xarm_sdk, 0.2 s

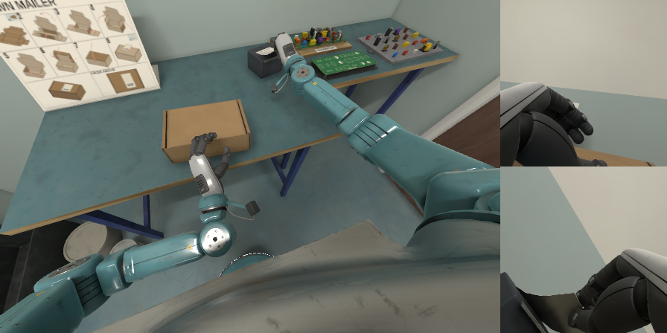R 820 -355 894, 85 -22 -48, 52 13 85, 0, tips 15 42 124, 21 52 125, 4 54 125. L 465 -34 876, 82 -53 -22, -52 -53 -67, 32, tips 15 -23 125, 21 -71 125, 4 -71 125. Base. Camera 187 -22 1219, 48 -17 -86, -33 -94 0
right.set_servo_cartesian([820.2, -355.4, 893.6, 119.7, 13.0, 82.8])
right.set_gripper_position(0)
right.move_thumb(14.7, 41.9, 124.0)
right.move_index(21.4, 51.9, 125.5)
right.move_middle(4.0, 53.8, 124.7)
left.set_servo_cartesian([465.3, -34.0, 876.1, -108.0, -45.5, -109.7])
left.set_gripper_position(285)
left.move_thumb(15.2, -23.4, 124.6)
left.move_index(21.0, -70.6, 125.4)
left.move_middle(4.1, -70.5, 124.9)
base.move(0.0, 0.0, 0.0)

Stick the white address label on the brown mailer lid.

right.set_servo_cartesian([819.2, -356.2, 930.9, 119.6, 13.1, 82.8])
right.move_thumb(16.0, 52.4, 120.2)
right.move_index(20.4, 43.0, 121.5)
right.move_middle(4.0, 49.6, 122.6)
left.set_servo_cartesian([465.4, -34.0, 875.9, -108.0, -45.5, -109.7])
left.set_gripper_position(291)
left.move_thumb(15.5, -22.7, 124.8)
left.move_index(20.7, -71.1, 125.5)
left.move_middle(4.1, -70.6, 124.9)
